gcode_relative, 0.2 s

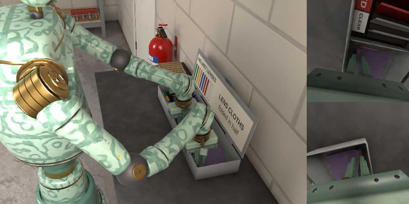R 505 -189 35, 8 -1 -100, -100 1 -8, 13. L 509 4 35, 6 0 -100, 100 -1 6, 13. Base. Camera 154 -893 861, 20 78 -59, 97 -24 0

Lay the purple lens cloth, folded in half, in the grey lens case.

T1 G91 G1 X-3.6 Y-0.1 Z7.4 A0.3 B2.5 C0.0 S13.2
T2 G91 G1 X-3.5 Y0.0 Z7.0 A-0.2 B2.6 C0.0 S13.2
